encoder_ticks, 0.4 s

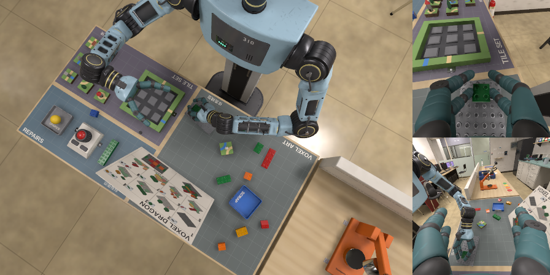R joints 25 44 -8 112 118 -82 45, 419 -124 366, -6 95 -30, 99 2 -11, 112, tips 19 -66 131, 19 66 131, -19 66 131, -19 -66 131. L joints 17 30 -61 109 66 -54 40, 289 -78 56, -13 -76 -64, -99 17 0, 21, tips 19 19 132, 19 -19 131, -19 -21 131, -19 21 132. Torso joints 781. Base. Camera 519 135 1115, -13 -9 -99, -52 85 -1
2333,2548,1954,3318,3393,1110,2556,112,19,-66,131,19,66,131,-19,66,131,-19,-66,131,2246,2385,1359,3291,2795,1433,2501,21,19,19,132,19,-19,131,-19,-21,131,-19,21,132,781,0,0,2048

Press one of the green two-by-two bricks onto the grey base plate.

2333,2548,1954,3317,3393,1110,2556,112,19,-66,131,19,66,131,-19,66,131,-19,-66,131,2250,2374,1354,3266,2801,1432,2487,22,19,19,131,19,-19,131,-19,7,118,-19,-7,119,781,0,0,2048
